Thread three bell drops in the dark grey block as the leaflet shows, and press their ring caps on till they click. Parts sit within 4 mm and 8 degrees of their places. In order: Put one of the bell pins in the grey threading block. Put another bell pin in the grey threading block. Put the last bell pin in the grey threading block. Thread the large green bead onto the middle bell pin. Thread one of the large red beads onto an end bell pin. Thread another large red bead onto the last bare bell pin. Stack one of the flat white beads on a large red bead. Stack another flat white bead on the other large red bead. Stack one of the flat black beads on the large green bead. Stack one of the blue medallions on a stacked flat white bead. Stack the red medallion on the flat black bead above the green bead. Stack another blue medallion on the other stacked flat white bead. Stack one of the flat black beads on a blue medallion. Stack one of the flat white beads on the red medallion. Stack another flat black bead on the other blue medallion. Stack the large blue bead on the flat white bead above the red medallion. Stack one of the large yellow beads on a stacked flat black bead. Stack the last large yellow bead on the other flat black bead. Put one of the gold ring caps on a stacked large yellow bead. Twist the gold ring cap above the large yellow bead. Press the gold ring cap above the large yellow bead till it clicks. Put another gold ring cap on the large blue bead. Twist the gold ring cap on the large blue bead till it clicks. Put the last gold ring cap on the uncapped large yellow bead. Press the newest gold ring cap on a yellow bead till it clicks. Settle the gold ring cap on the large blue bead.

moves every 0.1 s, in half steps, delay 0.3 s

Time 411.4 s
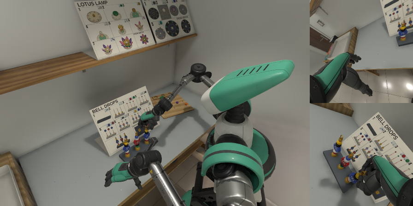C534 R489687456500600500404500529002t518533606i519558608m507543570r490540562l479539556e568620513 L472660353500600500595500469096t515512623i521394624m504394625r487393622l472396602e541625274

R500500500502490499500
R500500500500480500500m500500497l500501498
R500500500500470500500r499501498
R500500500500464500500
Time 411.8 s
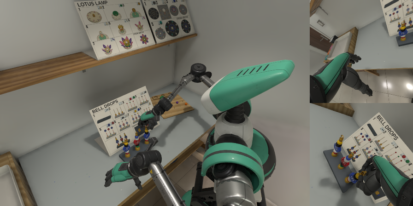C534 R489686455500600501404500527002t518534606i519558608m507543566r491540559l479540553e568620513 L472660353500600500595500469096t515512623i521394624m504394625r487393622l472396602e541625274

R500500500500462500500m500501499l500501499
R500500500500460500500m500501499r500502499e519500507
R499500498500460500500i501494498m500501499
R500500500500462500500m500501499
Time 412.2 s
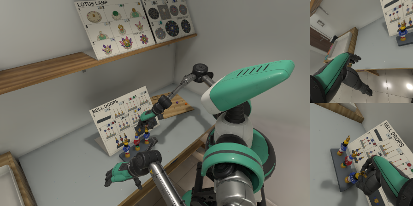C534 R489686455500600501400500505002t518534606i519558608m507543564r490541557l479541551e571621515 L472660353500600500595500469096t515512623i521394624m504394625r487393622l472396602e541625274

R498500501500462500500
R500500500500460500500
R498502501500460500500
R500502500500460500500
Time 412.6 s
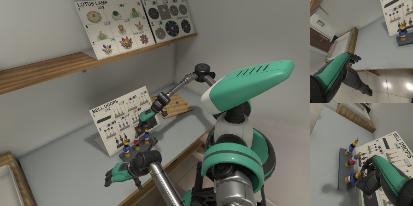C534 R488686455500600501403501476002t518534606i519557608m507545563r490543556l478541551e575622516 L472660353500600500595500469096t515512623i521394624m504394625r487393622l472396602e541625274

R499502498500462500500
R499500498500462500500
R500502500500460500500
R498502501500460500500
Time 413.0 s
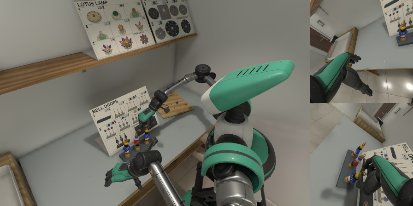C534 R488686455500600500414500450002t518534606i519557608m507545563r490543556l478541551e576623517 L472660353500600500595500469096t515512623i521394624m504394625r487393622l472396602e541625274

R500502500500464500500e485506495
R500502500500470500500
R500502500500480500500
R500502500502488499500
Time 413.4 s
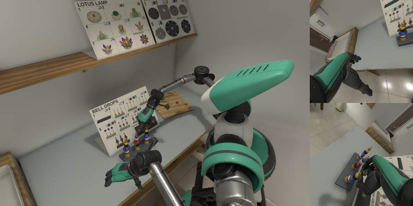C534 R488686455500600500431500428002t518534606i519557608m507545563r490543556l478541551e575626517 L472660353500600500595500469096t515512623i521394624m504394625r487393622l472396602e541625274

hold
hold
R501502502500508500500
R501500502500516500500
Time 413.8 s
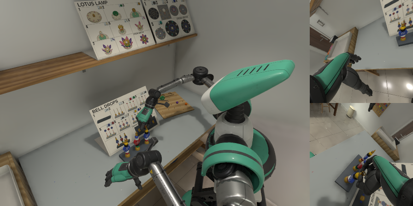C534 R488686455500600500441500419002t518534606i519557608m507545563r490543556l478541551e573627516 L472660353500600500595500469096t515512623i521394624m504394625r487393622l472396602e541625274

R501500502500526500500
R500500500500534500500
R500500500500538500500t500503498i500497498
R501500502500538500500t500502499m500500501r500500501l500500501
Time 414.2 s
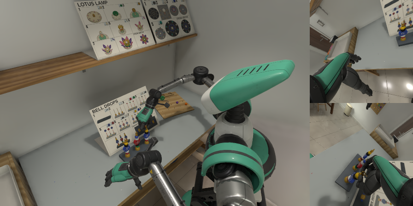C534 R488686455500600500436500423002t518534606i519557608m507545563r490543556l478541551e573626516 L472660353500600500595500469096t515512623i521394624m504394625r487393622l472396602e541625274

R501500502498540501500t500501499i500498499m500499503r500499502l500500502e508484501
R500500500498540501500m500499504r500499503l500499503
R502500499500538500500l501499502
R502500499500538500500t500502499i501496499
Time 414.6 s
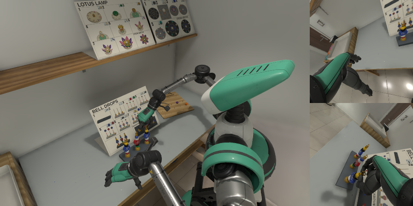C534 R488686455501600500417501444003t518534606i518558608m507545563r490543556l478541551e576624517 L472660353500600500595500469096t515512623i521394624m504394625r487393622l472396602e541625274

R500500500500540500500
R501500502500540500500m500500499r500500499
R501500502500540500500t500503498l500501499e486488493
R502502499500538500500i500496498m500500498
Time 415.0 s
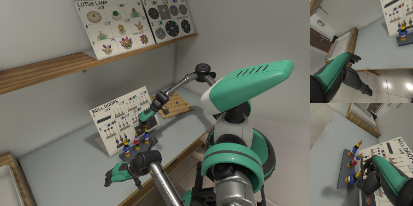C534 R488686455500600500405500469002t518534606i519558608m507544567r490542559l479540554e576622516 L472660353500600500595500469096t515512623i521394624m504394625r487393622l472396602e541625274

R502500499500538500500r500501498l500501499
R500500500500538500500t500504498i500495498m500501498l500500499
R500500500500536500500l500500499
R501500502500532500500i501495497r499500499l500500499
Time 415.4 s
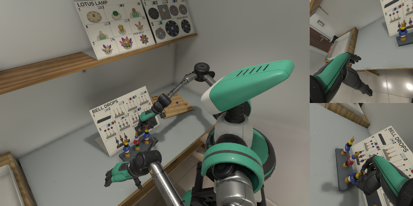C534 R488686455500600500400500497002t518534606i518558608m507544565r490542558l478541553e574620515 L472660353500600500595500469096t515512623i521394624m504394625r487393622l472396602e541625274

R503500500500524500500m500500499
R500500500500516500500
hold
R500500500
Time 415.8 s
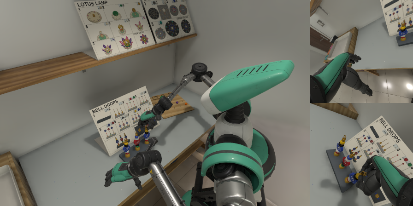C534 R489686456500600500402500522002t518534606i518558608m507545564r490543557l478541551e570620513 L472660353500600500595500469096t515512623i521394624m504394625r487393622l472396602e541625274

hold
hold
Rt500502499i500497499
Rt500499500i500499500
Ri500501500
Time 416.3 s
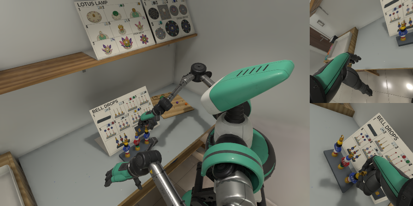C534 R489686456500600500404500527002t518534606i518558608m507545563r489543556l478541551e568619513 L472660353500600500595500469096t515512623i521394624m504394625r487393622l472396602e541625274

Rt500498500i500502500
Rt500498500i500503499
Rt500497501i499503500
R500500500t500494500i499507500m500499504r500500502l500499501
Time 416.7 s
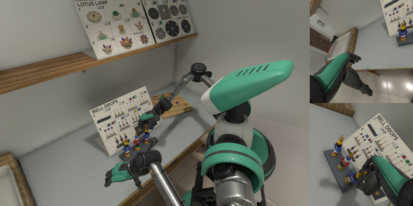C534 R489686456500600500404500527004t518532606i518559608m507545563r489543556l478541551e568619513 L472660353500600500595500469096t515512623i521394624m504394625r487393622l472396602e541625274

Rt500496500m500499506r501497504l501498505
Rm500500506r501498506l500499504
Rm500500506r500499503l501499503
R500490500m500500505r500500502l500500502
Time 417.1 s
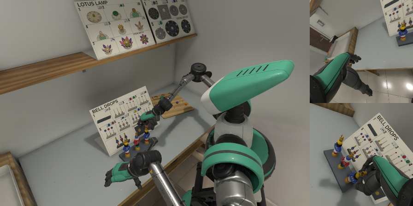C534 R489687456500600500404500527011t518528607i518564608m507544565r490542557l478541552e568620513 L472660353500600500595500469096t515512623i521394624m504394625r487393622l472396602e541625274

R500472500m500499504r500500502e503482495
R502456499500502500500l500500502
R503452497500506500500r500500502
R506462498501512502500r500500502l501500502
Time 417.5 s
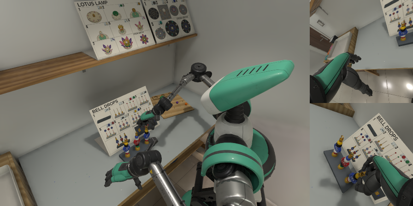C534 R489685456500600500404500527013t518527607i517567608m507544572r490540562l478540556e568619513 L472660353500600500595500469096t515512623i521394624m504394625r487393622l472396602e541625274

R508474493503520503500r500500502
R511488491503528503500
R511496488502534506500
R511502488502536506500e467486478
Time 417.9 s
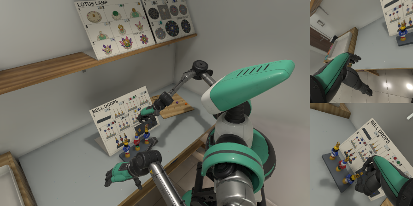C534 R489677455499600501406499533013t518527607i517567608m507543574r490540565l479539558e569615512 L472660353500600500595500469096t515512623i521394624m504394625r487393622l472396602e541625274

R512504489504536505500e463486474
R511504491504534505500e464486471
R511504491504530505500
R509502492503524503500
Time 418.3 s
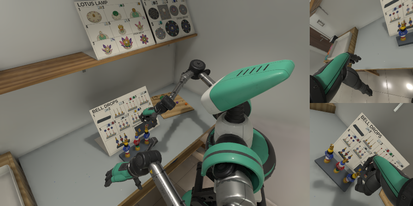C534 R492676453495600503416494555013t518527607i517567608m507543574r490540566l479540559e564613508 L472660353500600500595500469096t515512623i521394624m504394625r487393622l472396602e541625274

R506502495503518503500
R503500497501510502500
R502500499
hold
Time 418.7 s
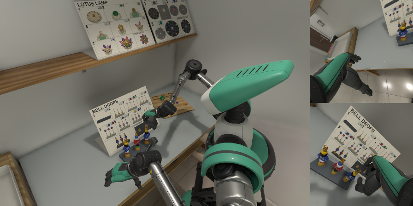C534 R493677452493600507429490570013t518527607i517567608m507543574r490540566l479540559e557611503 L472660353500600500595500469096t515512623i521394624m504394625r487393622l472396602e541625274

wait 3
R500510500
R500522500
R500524500
R500518500
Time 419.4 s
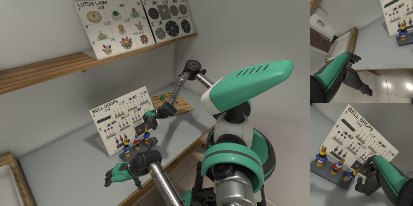C534 R494677451493599508431490572013t518527607i517567608m507543574r490540566l479540559e556611502 L472660353500600500595500469096t515512623i521394624m504394625r487393622l472396602e541625274

R498512501
R500508500
R500508500
Ri500501501
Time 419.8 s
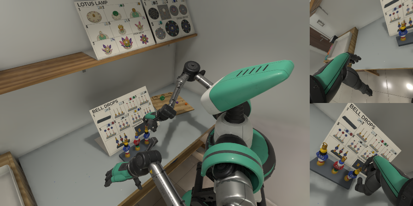C534 R494681451493599508431490572013t518527607i517567608m507543574r490540566l479540559e554613502 L472660353500600500595500469096t515512623i521394624m504394625r487393622l472396602e541625274

R501506502
hold
hold
R501508502
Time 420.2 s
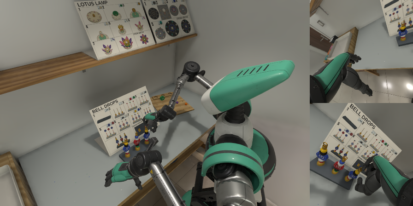C534 R493682451492599508431489572013t518527607i517566607m507543574r490540566l479540559e554613502 L472660353500600500595500469096t515512623i521394624m504394625r487393622l472396602e541625274

R501510502i499501502
R504512502
R504514502
hold
Ri499502503
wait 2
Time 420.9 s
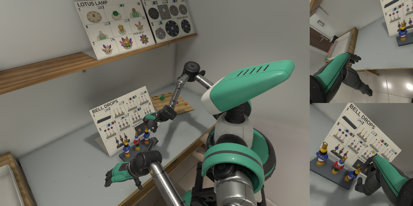C534 R494682451492599508431488572013t518527607i517567607m507543574r490540566l479540559e554613502 L472660353500600500595500469096t515512623i521394624m504394625r487393622l472396602e541625274

R500516503
R498518504i499501503
R498520504
R500522503
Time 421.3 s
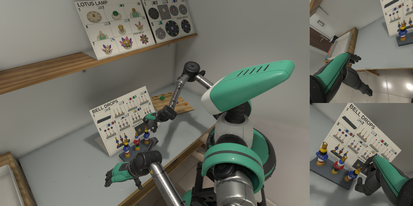C534 R494682451491599509432488572013t518527607i517567607m507543574r490540566l479540559e554613502 L472660353500600500595500469096t515512623i521394624m504394625r487393622l472396602e541625274

hold
Ri499502504
hold
hold
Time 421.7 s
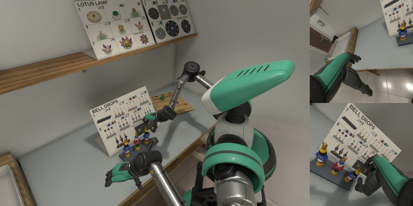C534 R493682452491599509432487572013t518527607i517566607m507543574r490540566l479540559e554614502 L473660353500600500595500469096t515512623i521394624m504394625r487393622l472396602e541625274

R501514502i499504505
R503506500
R503498500
R503492500e506488500
R500486500
